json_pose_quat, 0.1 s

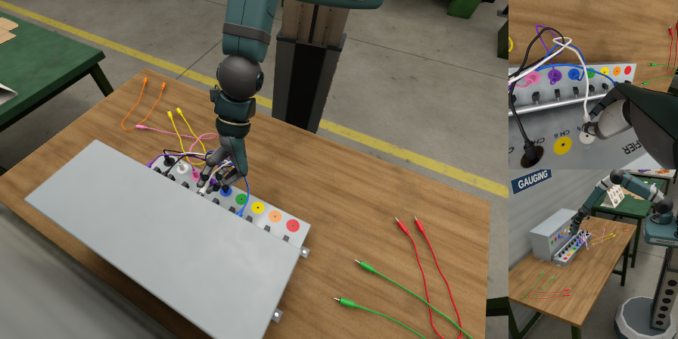R 720 -55 988, 67 -53 -53, -5 67 -74, 2, tips 15 35 125, 16 58 126, 7 45 64. Camera 929 135 1447, -51 -20 -83, -35 94 -1
{"arm": {"position": [0.720, -0.055, 0.988], "rotation": [0.319, -0.165, 0.858, -0.368], "gripper": 0.002, "thumb": [0.015, 0.035, 0.125], "index": [0.016, 0.058, 0.126], "middle": [0.007, 0.045, 0.064]}}

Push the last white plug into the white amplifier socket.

{"arm": {"position": [0.723, -0.055, 0.987], "rotation": [0.311, -0.152, 0.864, -0.364], "gripper": 0.000, "thumb": [0.016, 0.042, 0.123], "index": [0.017, 0.051, 0.124]}}
